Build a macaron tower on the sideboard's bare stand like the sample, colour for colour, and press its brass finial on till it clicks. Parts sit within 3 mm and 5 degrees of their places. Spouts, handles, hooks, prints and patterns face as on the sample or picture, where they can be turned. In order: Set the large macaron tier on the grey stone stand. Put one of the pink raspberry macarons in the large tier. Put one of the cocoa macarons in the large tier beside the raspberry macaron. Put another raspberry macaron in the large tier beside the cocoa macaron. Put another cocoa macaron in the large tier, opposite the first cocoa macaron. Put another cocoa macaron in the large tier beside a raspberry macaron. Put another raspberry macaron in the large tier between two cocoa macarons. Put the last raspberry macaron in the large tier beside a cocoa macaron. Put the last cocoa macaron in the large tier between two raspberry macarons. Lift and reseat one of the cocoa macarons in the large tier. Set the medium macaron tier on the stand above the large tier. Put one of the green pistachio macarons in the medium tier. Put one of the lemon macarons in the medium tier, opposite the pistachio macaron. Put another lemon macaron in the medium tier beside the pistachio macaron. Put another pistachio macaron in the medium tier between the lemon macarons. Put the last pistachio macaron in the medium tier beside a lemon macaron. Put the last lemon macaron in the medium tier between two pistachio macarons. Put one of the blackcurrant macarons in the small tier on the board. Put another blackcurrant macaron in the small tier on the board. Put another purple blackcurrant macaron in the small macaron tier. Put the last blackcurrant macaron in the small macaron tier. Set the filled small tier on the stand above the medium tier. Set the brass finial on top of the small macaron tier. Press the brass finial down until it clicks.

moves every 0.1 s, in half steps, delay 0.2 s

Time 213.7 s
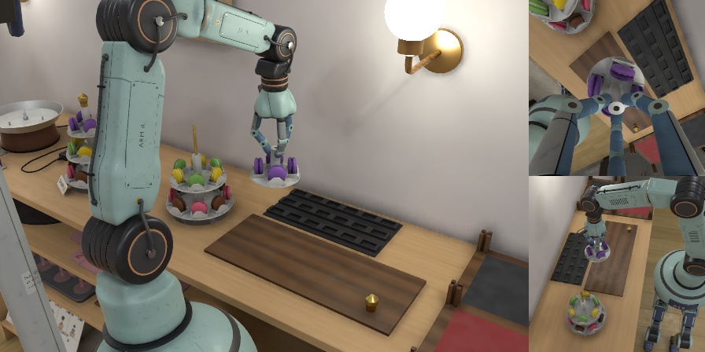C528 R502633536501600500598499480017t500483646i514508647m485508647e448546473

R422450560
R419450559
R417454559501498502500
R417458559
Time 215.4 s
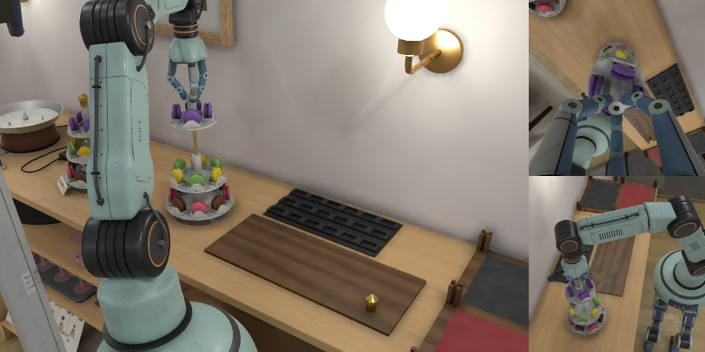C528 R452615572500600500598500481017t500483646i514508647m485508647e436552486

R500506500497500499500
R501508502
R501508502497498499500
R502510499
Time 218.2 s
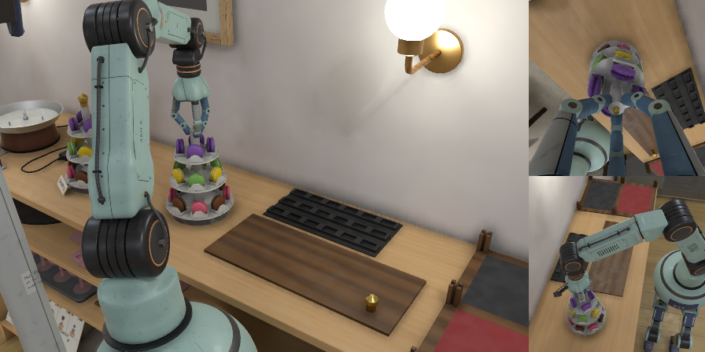C528 R452639572501600499599499483018t500483646i514508647m485508647e436554490

Rt500495500i504502500m496502500
Rt500491500i509505499m492505499
Rt500493500i507504499m494504499
Rt500496500m496503500
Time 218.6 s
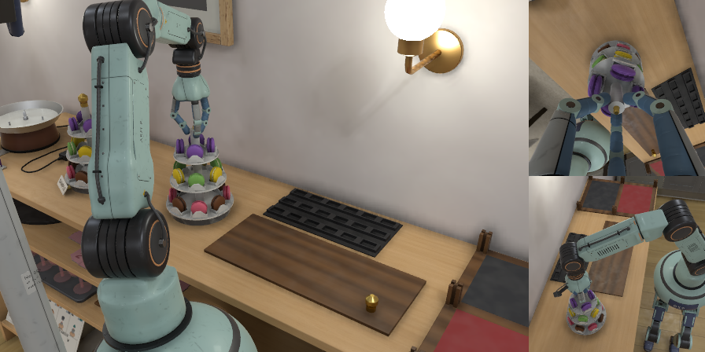C528 R452639572501600499599499483024t500480647i517510647m482509647e436554490

Ri501501500m499501500
hold
R500498500
R500486500
R499474498
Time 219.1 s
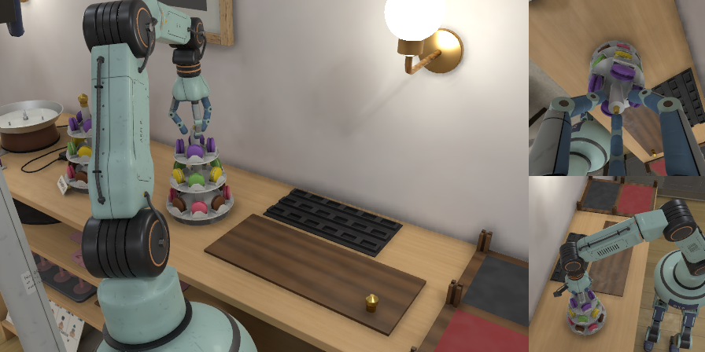C528 R452639572501600499599499483037t500474647i523514646m477513647e436554490

R500466496
R504466489
R514482467
R529500443
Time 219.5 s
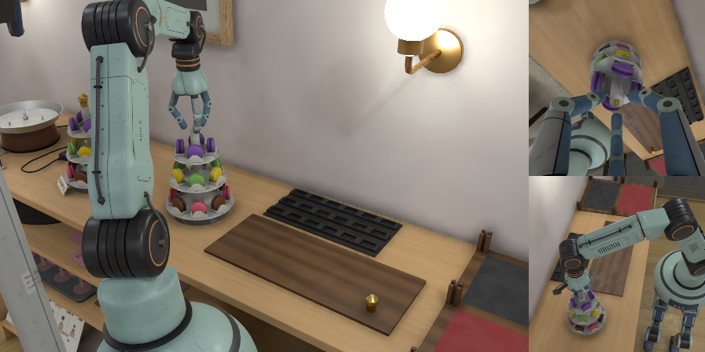C528 R452634572501600499599499483037t500473647i523514647m477513647e435553489

R548516426501502502500
R559526423
R571534424
R575538427499502498500
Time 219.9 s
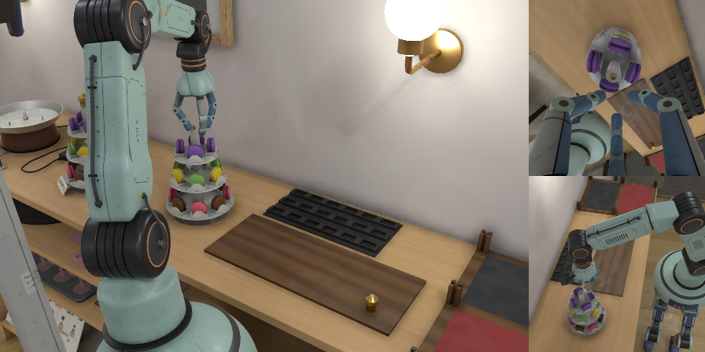C528 R458633561500600499598500483037t500474647i523514647m477513647e436549480

R575540429
R575540429
R574540430
R573538428
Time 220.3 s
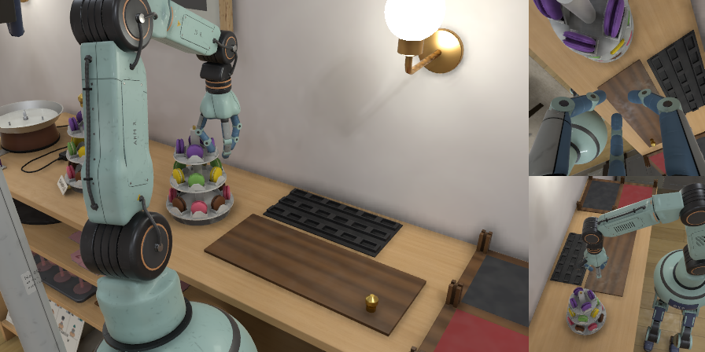C528 R474641545500600500598500481037t500474647i523514647m477513647e438546473

R573536428499502498500
R572536426
R572538426
R573538428
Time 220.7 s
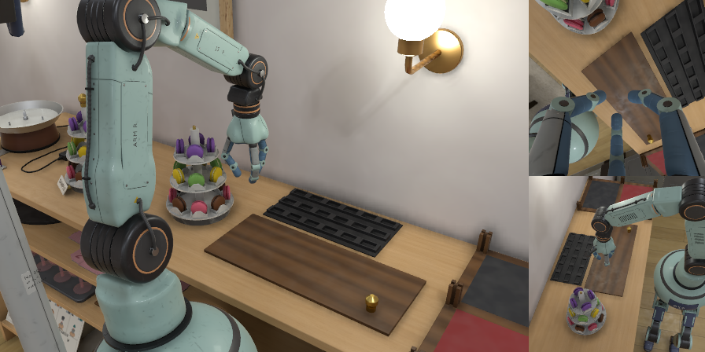C528 R490649529500600500598500481037t500474647i523514647m477513647e442545470

R575538427500502500500
R573538428
R575540427
R575538427497502499500
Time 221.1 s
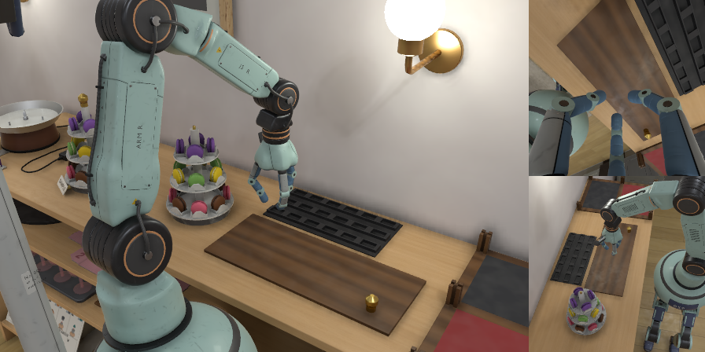C528 R506658513499600500598501480037t500474647i523514647m477513647e449545469

R573538428
R575540427
R575538427
R576538426499502498500
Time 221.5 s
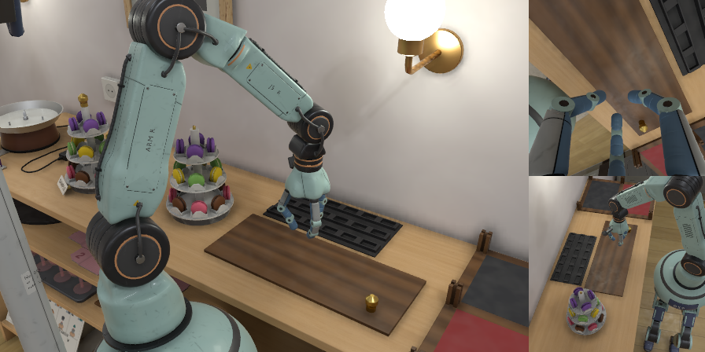C528 R522666497499600500598501479037t500474647i523514647m477513647e462548469

R575540427
R574540430
R568538432
R562534439499502498500
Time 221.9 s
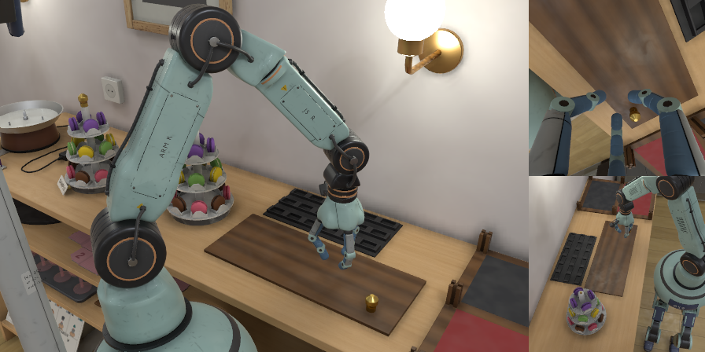C528 R539675481499600500598501478037t500474647i523514647m477513647e477552466

R546524457
R528514474
R510506489
hold
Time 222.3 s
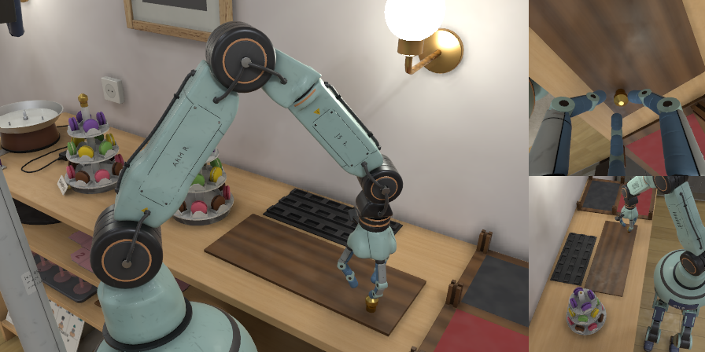C528 R552682468499600501597501477037t500474647i523514647m477513647e490558461

hold
hold
hold
R500508500t500499500i501500500
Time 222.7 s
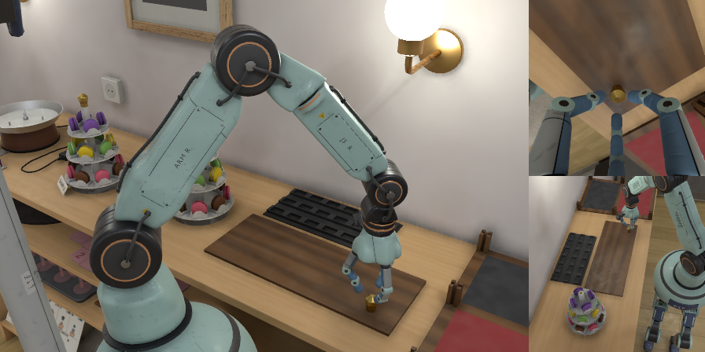C528 R553683467500600500597500477037t500474647i523514647m477513647e491559461

R502518499
R503532501
R501540502
R500534500
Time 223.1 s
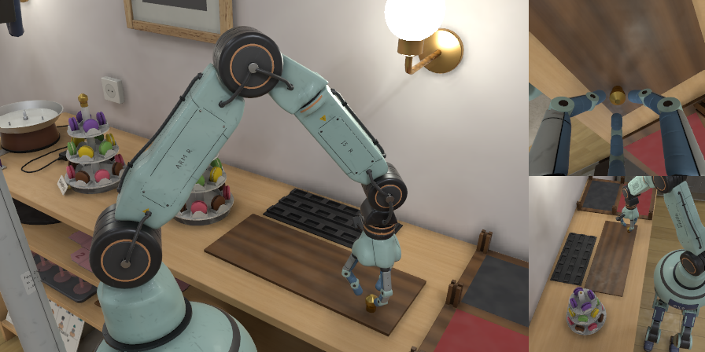C528 R553685467500600500597500477038t500473647i523514647m477513647e492560461

R500524500
R500512500
hold
hold
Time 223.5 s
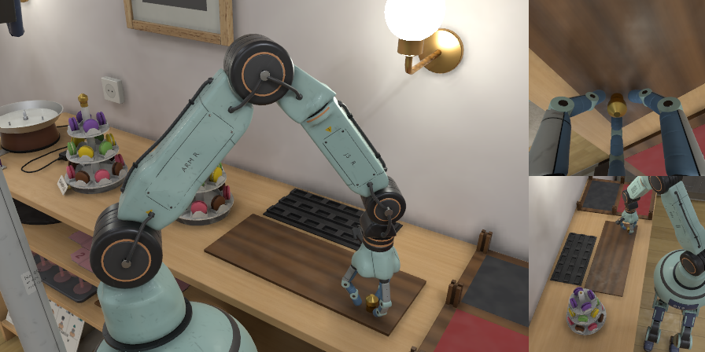C528 R553692467500600500597500477038t500473647i523514647m477513647e497563462

Rt500505500i496497500m504498500
hold
Rt500505500i496497500m504498500
Rt500505500i496498500m505498500
Rt500505500i496498500m504498500
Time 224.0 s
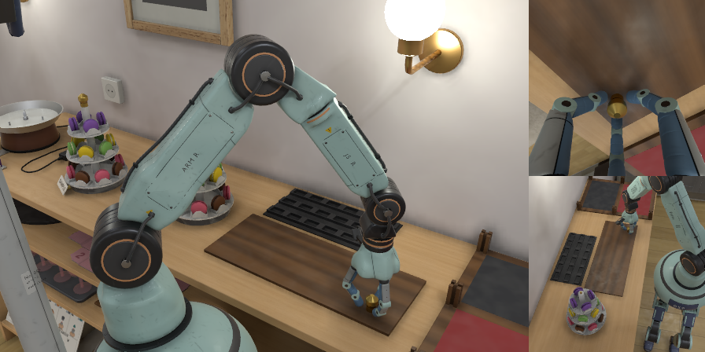C528 R553692467500600500597500477031t500477647i521512647m480512647e497563462

Rt500505500i495498500m504497500
Rt500505500i495498500m504497500
Rt500501500i495497500m505497500
Rt500503498i496497497m505497497
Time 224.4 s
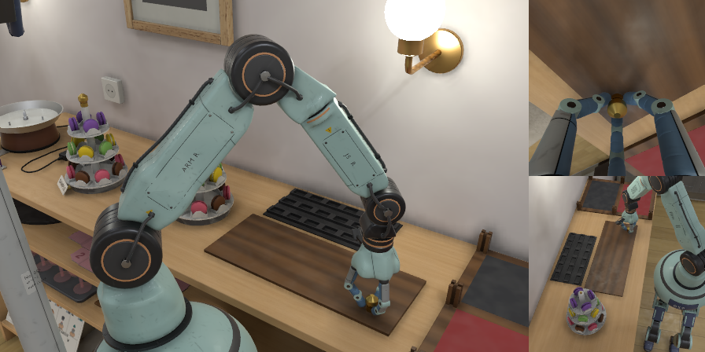C528 R553692467500600500597500477022t500482647i517510647m483510647e497563462

Rt500508496i490494494m511494494
Rt500514493i485491490m516491490
Ri485491491
R500498500
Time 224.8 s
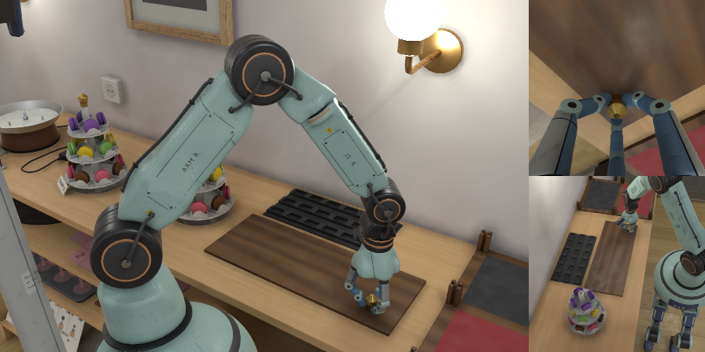C528 R553692467500600500597500477017t500483646i515508646m486508646e497563462

R498486501t500511495
R494474507
R476464524
R457458546500498500500
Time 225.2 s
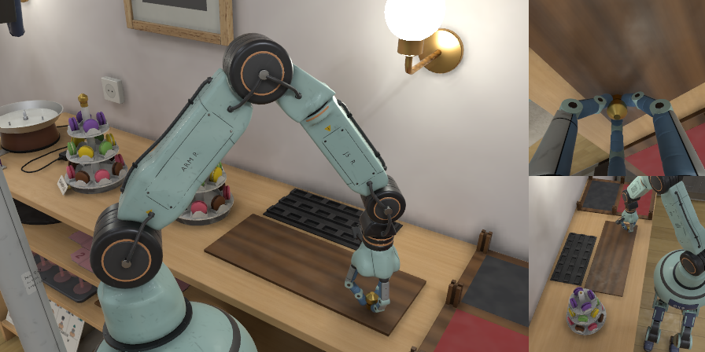C528 R553690467500600500597500477016t500484646i514508645m486508646e496563462

R442454561
R432454572500498500500
R429454576501498502500
R429454576501498502500
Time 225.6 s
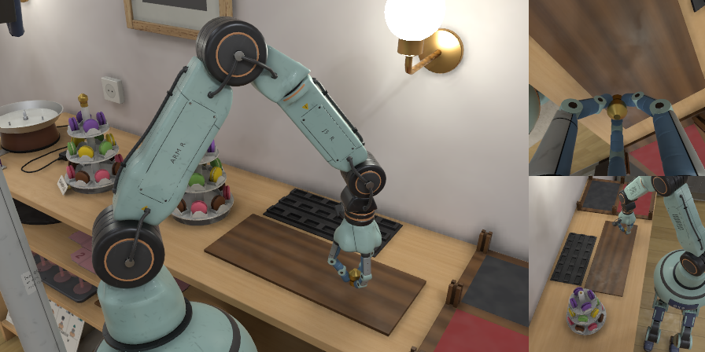C528 R543681478500600500598500478016t500484646i514508645m486508646e486556466

R430456573501498502500
R428456574501496502500
R426454575
R428454574
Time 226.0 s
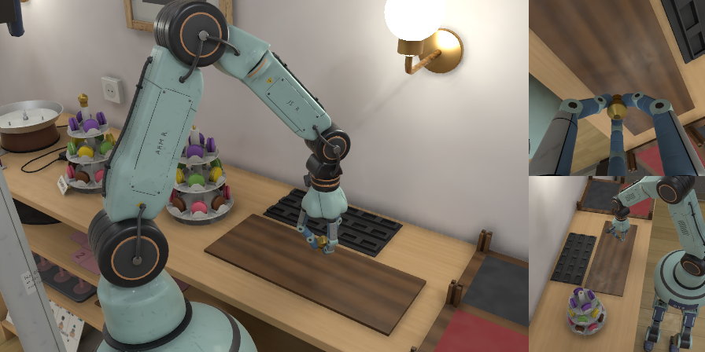C528 R527672494500600500598500480016t500484646i514508645m486508646e470550470

R428456574501498502500
R427456577
R429456576501498502500
R429454576501498502500
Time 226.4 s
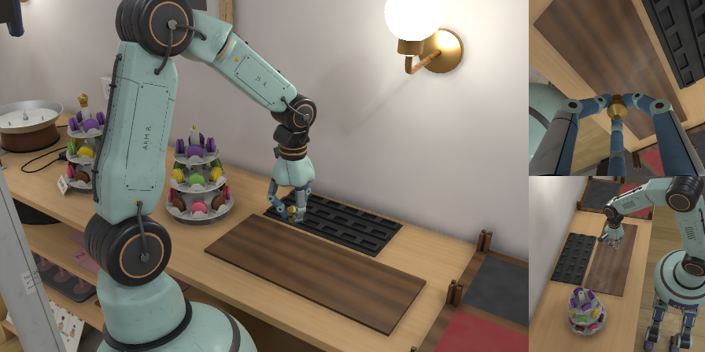C528 R511662510500600500598500482016t500484646i514508645m486508646e455547471

R428456574501498502500
R429454576
R431456575501498502500
R429456576
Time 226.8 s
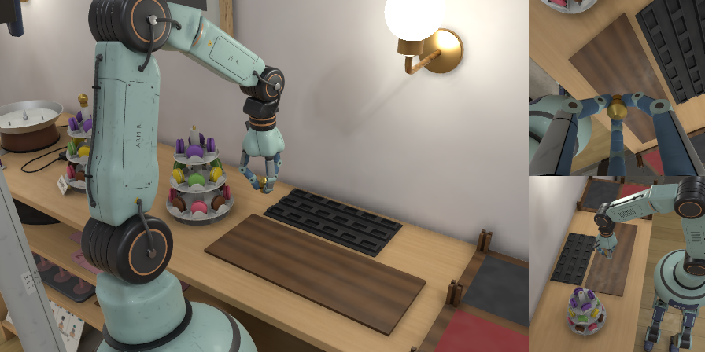C528 R493651528500600499599500483016t500484646i514508645m486508646e444545471

R429456576501498502500
R429454576
R430454578503498501500
R431456575
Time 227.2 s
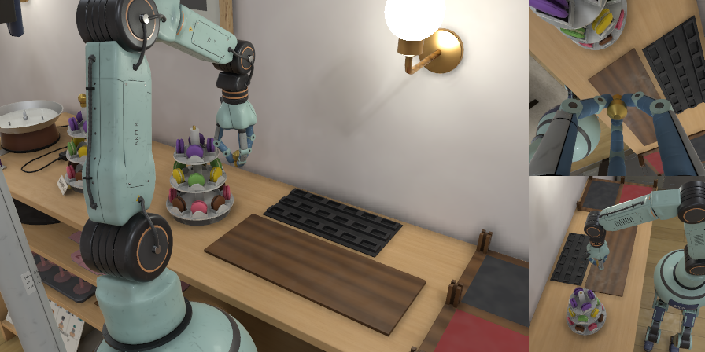C528 R480642542500600499599500484016t500484646i514508645m486508646e440546473

R431458575501498502500
R429458576501496502500
R434460572
R441464564
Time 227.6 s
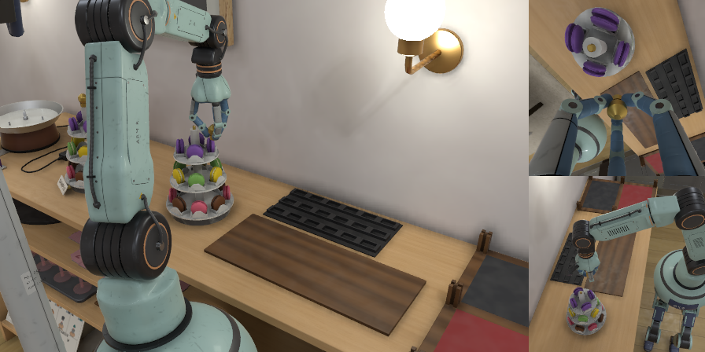C528 R464633559500600500599500486016t500484646i514508645m486508646e437548478

R460476547i487491493m514491492
R474486529500498500500
R488494512
R497498503
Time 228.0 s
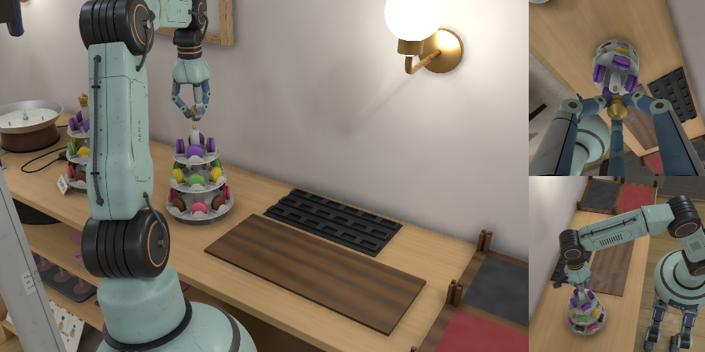C528 R453626571500600500599500487016t500484646i514508645m486508646e436551486

hold
hold
R502508499503500501500
R501518497
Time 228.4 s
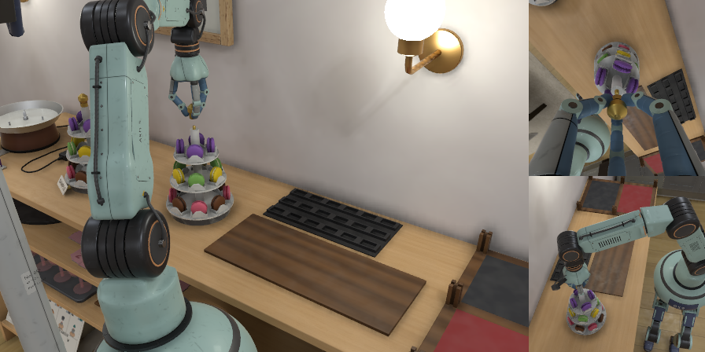C528 R452626572500600500599500488016t500484646i514508646m486508646e436552487

R499524498
R500522500
R501514502
hold
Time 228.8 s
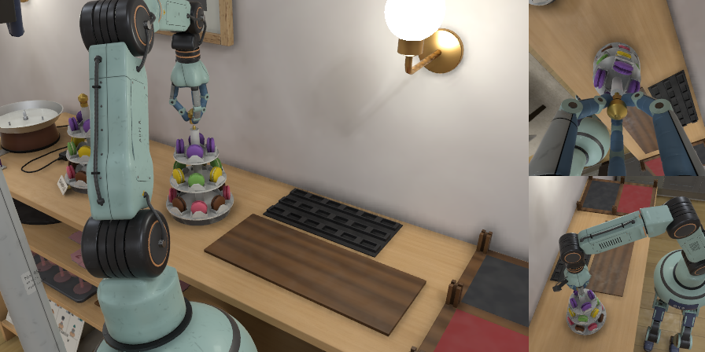C528 R452630572500600501599501488016t500484646i514508646m486508646e436552487

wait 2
R499502498
R499506498501500502500
R500508500
R500508500
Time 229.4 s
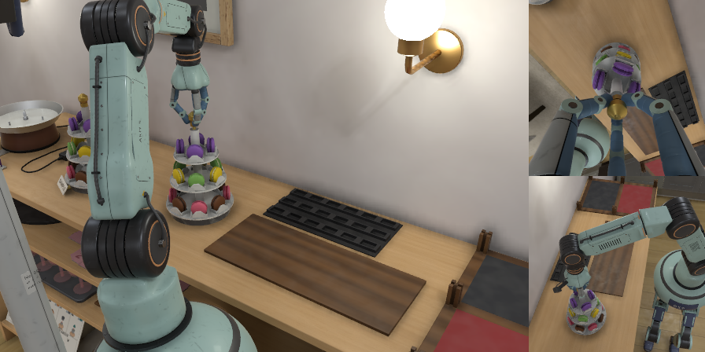C528 R452631572500600501599500488016t500484646i514508646m486508646e436552487

R500508500
R500508500
hold
hold
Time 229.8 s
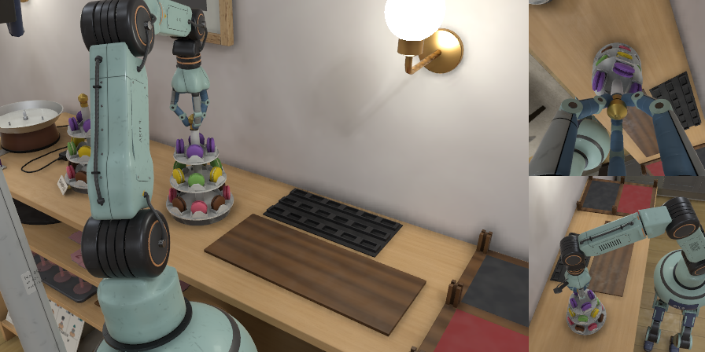C528 R452633572499600501599501488016t500484646i514508646m486508646e436552488

R500500500
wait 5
Rt500506497i493495496m507495496
Rt500499500i499500500m501500500
Rt500498500i502501500m498501500
Rt500496500i503502500m497502500
Rt500494500i505503500m495503500
Rt500494500i505503500m494503500
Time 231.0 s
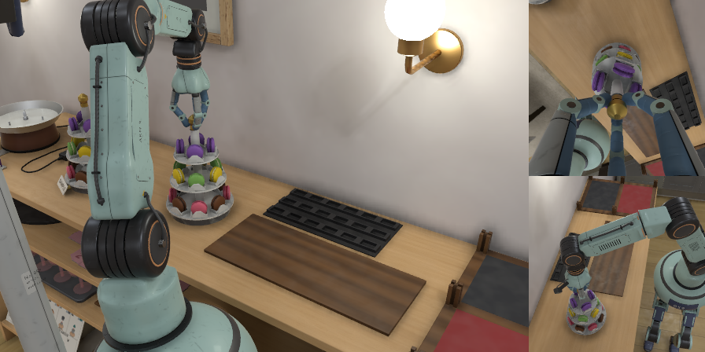C528 R452633572499600501599501488020t500482646i516509646m485509646e436552488

Rm496502501
hold
R500494500t500499501i501501501
R500486500
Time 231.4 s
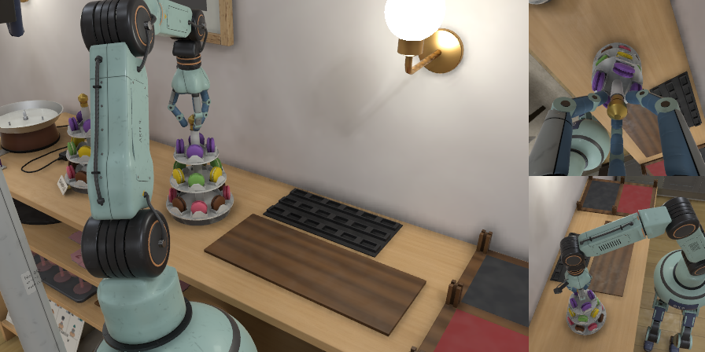C528 R452633572499600501599501488032t500476646i521512646m479512647e436552488

R500476500
R500464500
R500462500
R498470501
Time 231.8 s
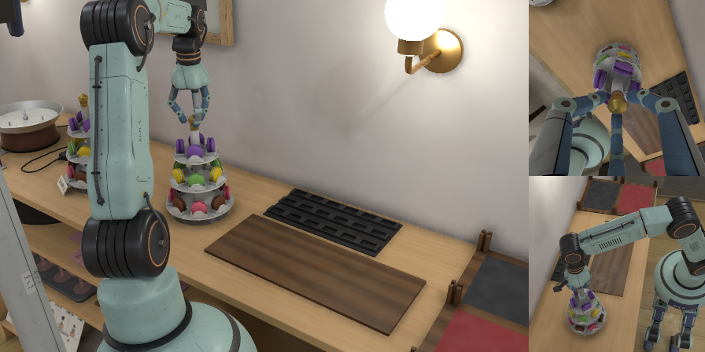C528 R452630572499600501599501488033t500475647i521512647m479512647e436552487

R498482501
hold
hold
hold
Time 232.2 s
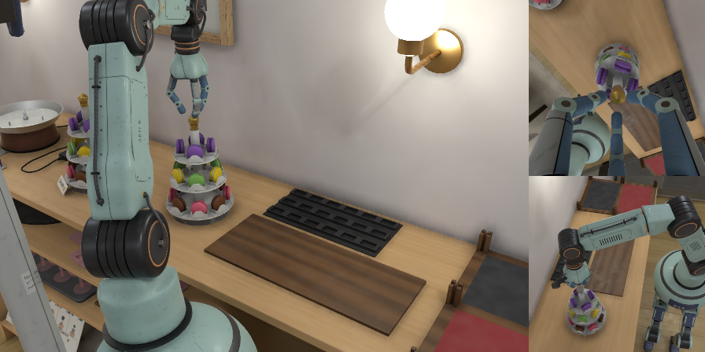C528 R452624572499600501599501488033t500475647i521512647m479512647e436552486

Rt500506500i495497500m505497500
hold
Rt500506500i495497500m505497500
Rt500506500i495497500m505497500
Rt500506500i495497500m505497500
Rt500506500i495497500m505497500
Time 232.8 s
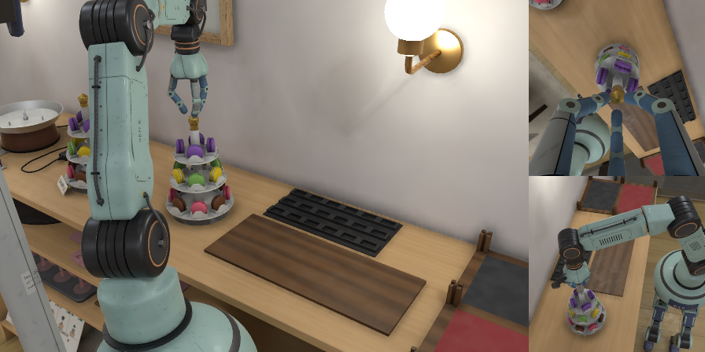C528 R452624572499600501599501488023t500481647i517510647m483509647e436552486

Rt500506500i495497500m505497500
Rt500506500i495497500m505497500
Rt500506499i494497499m505497499
Rt500506499i494497499m506497499
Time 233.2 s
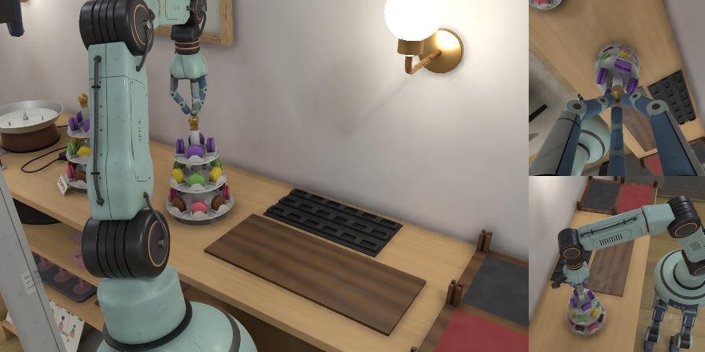C528 R452624572499600501599501488010t500488647i512507647m489506647e436552486

Rt500503499i496498499m503498499
R500502500t500504498i495497497m505497497
R500506500t500504498i495496497m506496497
R500510500
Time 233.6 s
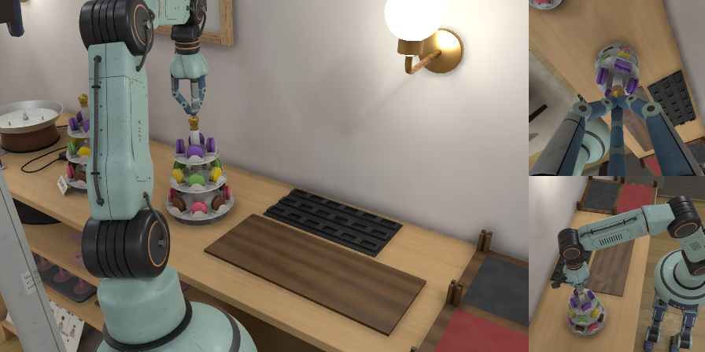C528 R452624572499600501599501488000t500493647i507505647m493504647e436552486

R500510500t500504498m505497497
R501512502
R501518502
R499522503
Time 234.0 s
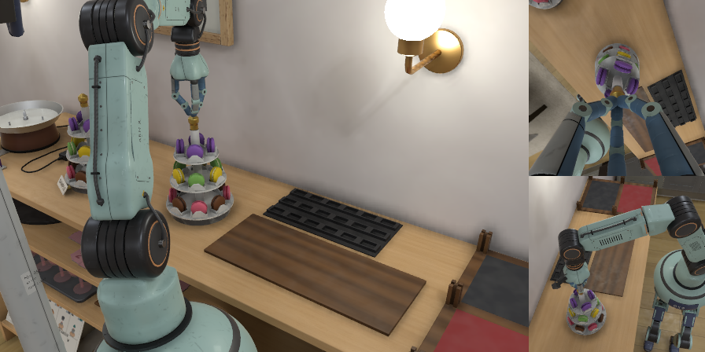C528 R452625572499600501599501488000t500493647i507504647m493504647e436552486

R498524501t500507497i492496496m508496496
R498528501
R499534503
R499538503
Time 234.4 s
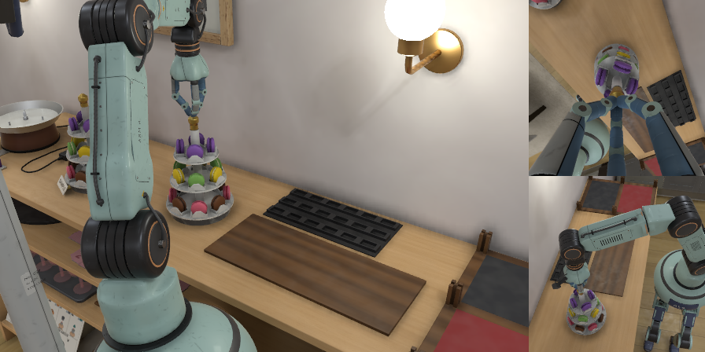C528 R452625572499600502599501488000t500493647i507503646m493503646e436552486

R500502504500500500500
R497502503498500501500
R499504503
hold
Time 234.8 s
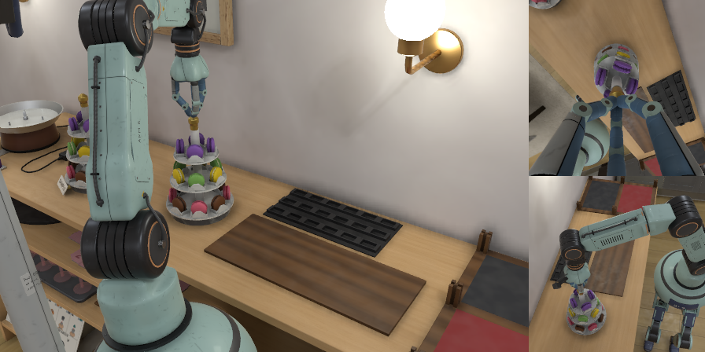C528 R452625572500600502599501488000t500493647i507504646m493504646e436552486

hold
hold
R498490501498500501500
R499476498t500500498i498499497m502498498
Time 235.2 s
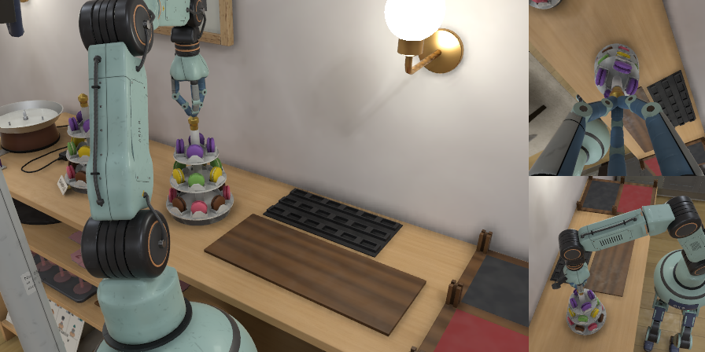C528 R452625572499600502599501488000t500494647i506504647m494504646e436552486

R500458489t500487500i510505500m491505500
R500444476t500482500i518510500m482510500
R498440457t500479501i518510501m482511501
R497440444502500499500
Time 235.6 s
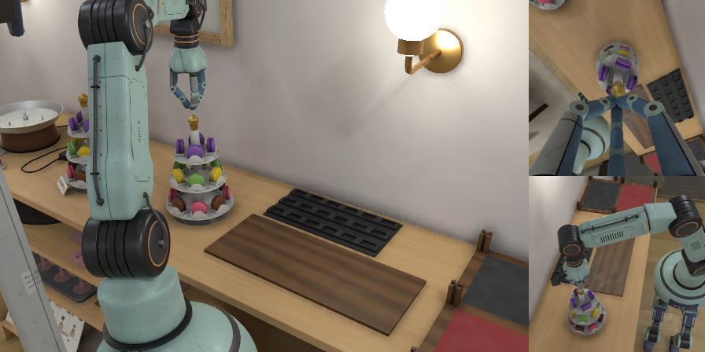C528 R452619570499600501599501488007t500487646i510506646m490505646e436551485

R496454451t500493500
R497470469
R500488489i501501500
hold
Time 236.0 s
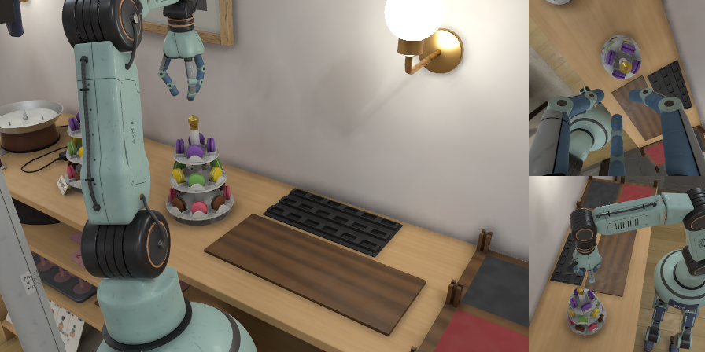C528 R451607560499600502599501488043t500470647i525514647m475515647e434547475

R500500500
hold
hold
hold
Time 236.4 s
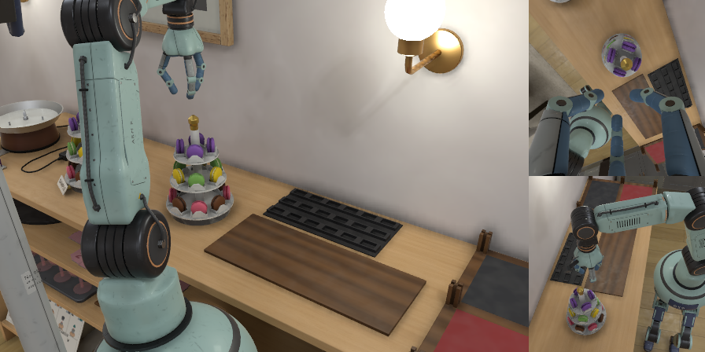C528 R451606560499600502599501488044t500470647i526515647m474515647e433546473

hold
hold
hold
hold
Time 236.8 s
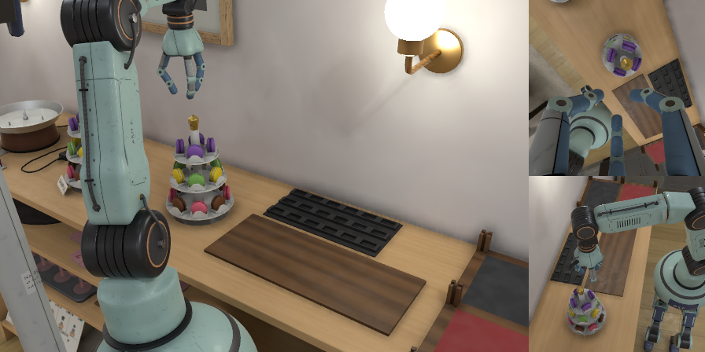C528 R451606560499600502599501488044t500470647i526515647m474515647e433546473

hold
hold
hold
